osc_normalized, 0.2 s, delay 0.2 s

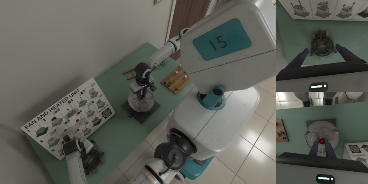R 389 28 949, 0 0 -100, 22 98 0, 25. L 352 480 871, 0 0 -100, 17 -99 0, 125. Camera 59 388 1809, 37 -37 -85, -71 -71 0

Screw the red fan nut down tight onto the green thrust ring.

[0.004, -0.004, -0.001, 0.000, 0.000, -0.674, 1.00, 0.000, 0.000, 0.000, 0.000, 0.000, 0.000, -0.95]
